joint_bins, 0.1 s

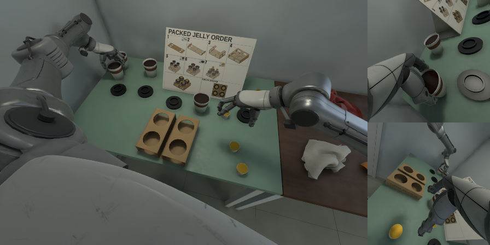R joints 56 44 -62 124 75 -52 -7, 497 28 182, 0 14 -99, -2 99 14, 104, tips 9 -10 133, 26 107 136, 7 112 136, -11 44 71. L joints 40 67 -33 34 112 -65 -71, 593 728 77, 0 1 -100, -86 50 1, 69, tips 12 -8 134, 25 -92 136, 6 -93 135, -11 -43 69. Torso joints 782. Base. Head 28 57. Camera 117 36 667, 48 26 -84, 47 -88 0

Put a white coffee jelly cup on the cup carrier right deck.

128 128 128 128 128 128 128 255 128 128 128 128 128 128 128 128 128 128 128 128 128 128 128 128 128 128 128 132 128 128 128 128 128 128 128 128 128 128 128 127 128 128 128 128 128 128
